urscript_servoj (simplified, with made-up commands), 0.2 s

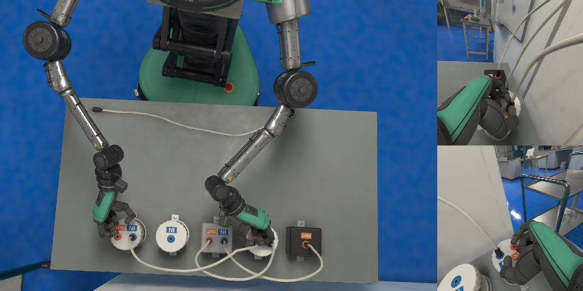R joints 80 26 -89 68 29 -41 125, 729 -62 146, 45 57 -69, 79 -61 1, 14, tips 17 26 106, 17 68 107, 6 43 75, -10 40 66, -22 39 60. L joints 71 25 -75 59 10 -87 156, 706 308 127, 72 18 -67, 21 -98 -4, 3, tips 20 -34 106, 19 -58 108, 6 -45 63, -10 -43 56, -22 -41 51. Torso joints 282. Base. Camera 657 169 1474, -15 -1 -99, -19 98 2
right: servoj([1.3890, 0.4451, -1.5477, 1.1943, 0.4984, -0.7221, 2.1805])
right: rq_move(217)
right: set_thumb([0.017, 0.026, 0.106])
right: set_index([0.017, 0.068, 0.107])
right: set_middle([0.006, 0.043, 0.075])
right: set_ring([-0.010, 0.040, 0.066])
right: set_little([-0.022, 0.039, 0.060])
left: servoj([1.2327, 0.4419, -1.3025, 1.0340, 0.1710, -1.5136, 2.7267])
left: rq_move(248)
left: set_thumb([0.020, -0.034, 0.106])
left: set_index([0.019, -0.058, 0.108])
left: set_middle([0.006, -0.045, 0.063])
left: set_ring([-0.010, -0.043, 0.056])
left: set_little([-0.022, -0.041, 0.051])
set_torso([0.282])
set_base([0.000, 0.000, 0.0000])

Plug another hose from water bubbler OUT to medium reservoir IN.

right: servoj([1.3897, 0.4420, -1.5479, 1.1885, 0.5016, -0.7202, 2.1774])
right: set_thumb([0.018, 0.026, 0.106])
right: set_middle([0.006, 0.044, 0.075])
right: set_little([-0.021, 0.039, 0.060])
left: servoj([1.2320, 0.4366, -1.3023, 1.0246, 0.1770, -1.5086, 2.7198])
left: rq_move(255)
left: set_thumb([0.020, -0.046, 0.100])
left: set_index([0.022, -0.044, 0.100])
left: set_middle([0.006, -0.045, 0.062])
left: set_ring([-0.010, -0.043, 0.055])
left: set_little([-0.021, -0.041, 0.052])
set_base([0.000, 0.000, -0.0005])
